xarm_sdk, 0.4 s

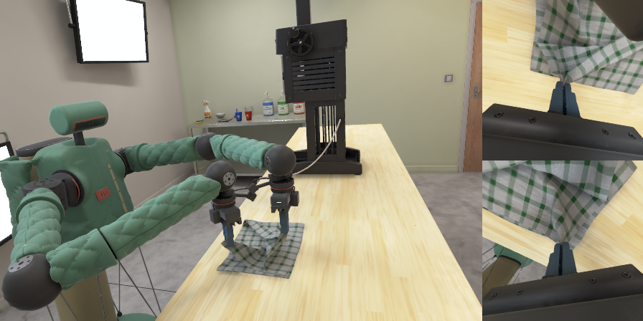R 784 -290 1016, 0 0 -100, 68 -74 0, 3. L 949 -254 1048, 0 0 -100, 5 100 0, 2. Camera 1092 -1110 1499, -28 93 -26, 96 26 -10
right.set_servo_cartesian([784.1, -289.7, 1015.7, 179.8, -0.1, 42.5])
right.set_gripper_position(20)
left.set_servo_cartesian([949.0, -254.0, 1047.5, -179.8, 0.0, 177.3])
left.set_gripper_position(19)

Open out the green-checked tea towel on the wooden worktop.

right.set_servo_cartesian([784.1, -289.6, 1019.5, 179.8, -0.1, 42.5])
right.set_gripper_position(5)
left.set_servo_cartesian([949.2, -253.6, 1051.5, -179.9, 0.0, 177.3])
left.set_gripper_position(15)
